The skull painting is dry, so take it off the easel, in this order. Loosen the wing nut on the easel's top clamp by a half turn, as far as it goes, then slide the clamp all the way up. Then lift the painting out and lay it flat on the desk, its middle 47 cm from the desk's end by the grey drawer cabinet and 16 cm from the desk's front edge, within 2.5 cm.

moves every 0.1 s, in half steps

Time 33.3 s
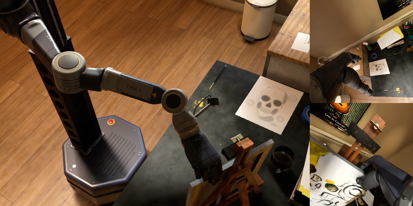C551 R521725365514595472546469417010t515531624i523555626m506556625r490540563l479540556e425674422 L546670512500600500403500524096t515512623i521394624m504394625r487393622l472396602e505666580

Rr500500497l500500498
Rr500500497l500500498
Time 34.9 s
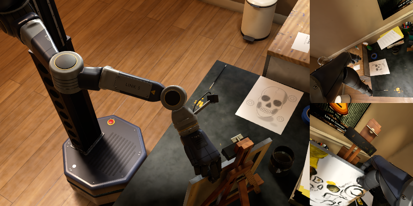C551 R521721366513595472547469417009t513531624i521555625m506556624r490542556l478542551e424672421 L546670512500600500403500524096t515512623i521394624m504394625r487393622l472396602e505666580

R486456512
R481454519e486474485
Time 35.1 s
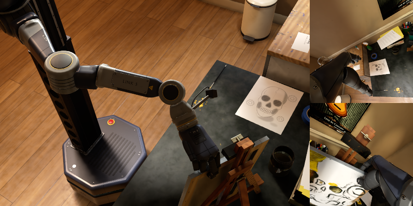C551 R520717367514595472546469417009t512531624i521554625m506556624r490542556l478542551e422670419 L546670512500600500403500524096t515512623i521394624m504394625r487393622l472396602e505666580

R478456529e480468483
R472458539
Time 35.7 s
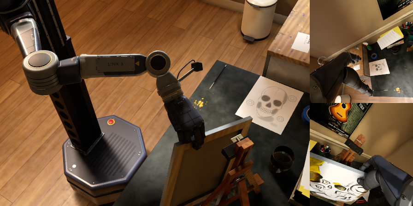C551 R511708385514595471546468417009t511531624i521554625m506555624r490542556l478542551e412662412 L546670512500600500403500524096t515512623i521394624m504394625r487393622l472396602e505666580

R495500599502498501500e517492512
R513504603502496501500t507530488i500486494r500501500e535496522 Le503496499
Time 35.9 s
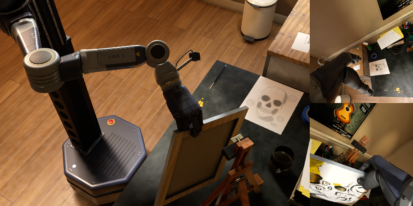C551 R511708393514595471547468418009t511531624i521554625m506555624r490542556l478542551e413661413 L546670512500600500403500524096t515512623i521394624m504394625r487393622l472396602e505666580

R521506602502496501500e545504529
R526506601500496500500e551506536
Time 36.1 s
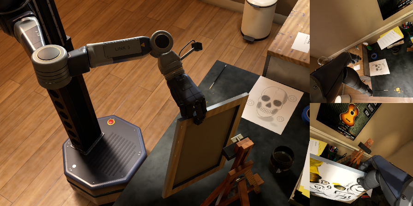C551 R514709407514595472548468418008t512531624i524553625m506555624r490543556l478542551e418661416 L546670512500600500403500524096t515512623i521394624m504394625r487393622l472396602e505665580

R527510597500496500500i497489496e554514541
R530506596e556508548
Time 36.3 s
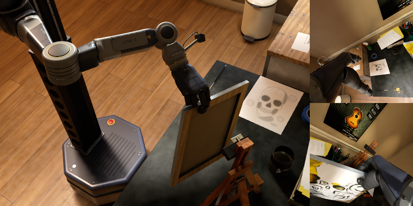C551 R518710417515595472550468419009t512531624i524553625m506555624r490543556l478542551e423662420 L546670512500600500403500524096t515512623i521394624m504394625r487393622l472396602e505665580

R530510594502496501500e555508552
R533510593e555510558
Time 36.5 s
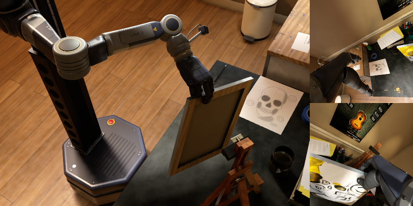C551 R521711425515595472551469420009t512531624i523554626m506555624r490543556l478542551e429663425 L546670513500600500403500524096t515512623i521394624m504394625r487393622l472396602e505665580

R533512593501496498500t507530488i497487494e553512562
R533514593501496498500e550514565
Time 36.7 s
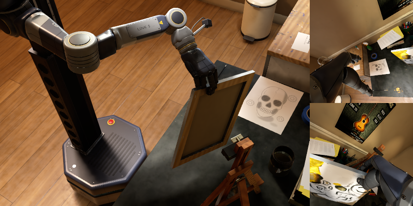C551 R526713437516595473552469420009t513531624i523554626m506555624r490543556l478542551e435664432 L546670513500600500403500524096t515512623i521394624m504394625r487393622l472396602e505665580

R534514589501496498500e547512570
R534518589500496500500
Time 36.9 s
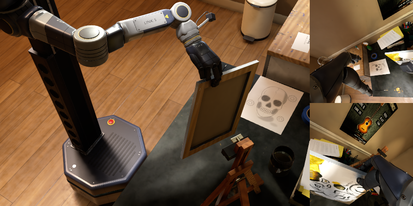C551 R531716447516595473553469421009t513531624i523554626m506555624r490543556l478542551e440665439 L546670513500600500403500524096t515512623i521394624m504394625r487393622l472396602e505665580

R533516585500496500500
R531516578501496498500
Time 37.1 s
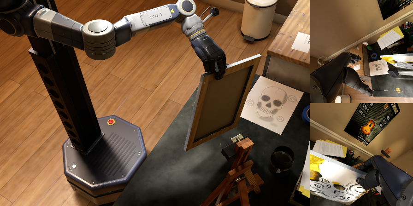C551 R534717454516595473554469422009t513531624i523554626m506555624r490543556l478542551e444667447 L547670513500600500403500524096t515512623i521394624m504394625r487393622l472396602e505665580

R524516567501496498500
R520514555
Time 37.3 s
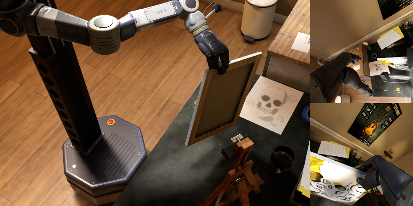C551 R538720463516595474555469422009t513531624i523554626m506555624r490543556l478542551e447669455 L547670513500600500403500524096t515512623i521394624m504394625r487393622l472396602e505665580

R515512543499498497500
R511510531
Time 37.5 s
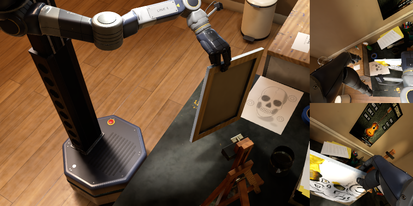C551 R540722468517595473555468423009t513531624i523554626m506555624r490543556l478542551e448671461 L546670513500600500403500524096t515512623i521394624m504394625r487393622l472396602e505665580

R506506521501498498500
R502502513
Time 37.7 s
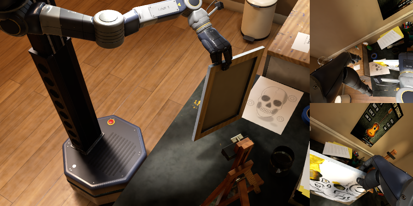C551 R541722470517595474556469423009t513531624i523554626m506555624r490543556l478542551e449672464 L546670513500600500403500524096t515512623i521394624m504394625r487393622l472396602e505665580

R499500508
hold
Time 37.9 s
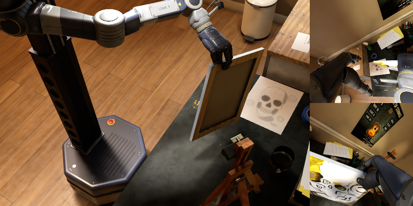C551 R542723471517595474556469423009t513531624i523554626m506555624r490543556l478542551e449672465 L546670513500600500403500524096t515512623i521394624m504394625r487393622l472396602e505665580

Rt508530488i498486494
hold
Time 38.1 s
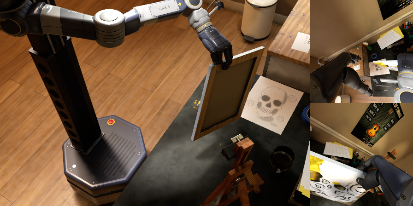C551 R542723471517595474556469423009t513531624i524554626m506555624r490543556l478542551e449672466 L546670513500600500403500524096t515512623i521394624m504394625r487393622l472396602e505665580

hold
Ri496488495
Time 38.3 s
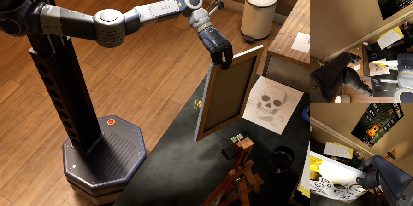C551 R542723471517595474556469423008t515531624i526554625m506555624r490543556l478542551e449672465 L546670513500600500403500524096t515512623i521394624m504394625r487393622l472396602e505665580

hold
hold
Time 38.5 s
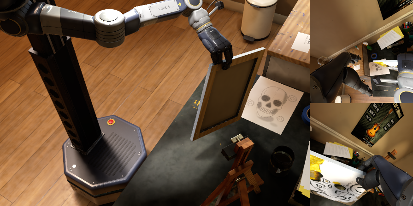C551 R542723471517595474556469423009t515531624i525554626m506555624r490543556l478542551e449672465 L546670513500600500403500524096t515512623i521394624m504394625r487393622l472396602e505665580

R495496496
Ri496486494m499488494e501492503
